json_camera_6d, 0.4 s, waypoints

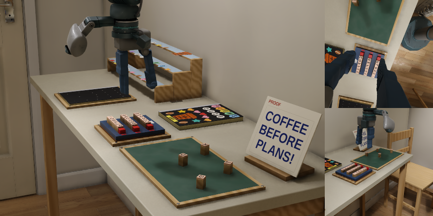R -90 -50 1366, 0 95 30, -91 12 -39, 58. Camera 502, 0 -95 -30
{"arm": {"position": [-0.090, -0.050, 1.366], "rotation": [0.407, 0.271, -0.872, -0.913, 0.122, -0.388], "gripper": 0.058}}

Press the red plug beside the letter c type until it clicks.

{"arm": {"position": [-0.094, -0.052, 1.362], "rotation": [0.407, 0.270, -0.873, -0.913, 0.117, -0.390], "gripper": 0.061}}
